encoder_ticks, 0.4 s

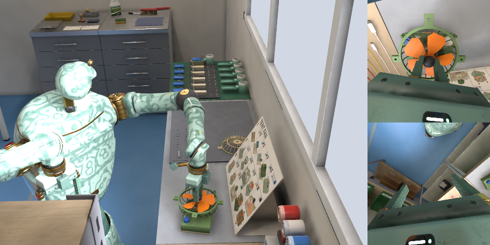R joints 147 61 -103 125 -101 123 -159, 379 -259 278, 0 0 -100, 0 100 0, 110. L joints 117 29 -110 83 132 -95 95, 582 165 113, 0 1 -100, -27 96 1, 26. Torso joints 230. Base. Camera 1301 -754 1113, -56 66 -50, 78 63 -3
3719,2742,871,3465,899,3449,238,110,3380,2373,801,2994,3554,966,3133,26,230,0,0,2048

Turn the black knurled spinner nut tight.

3719,2741,871,3465,899,3449,238,110,3305,2388,913,2991,3518,872,2641,0,230,0,0,2048
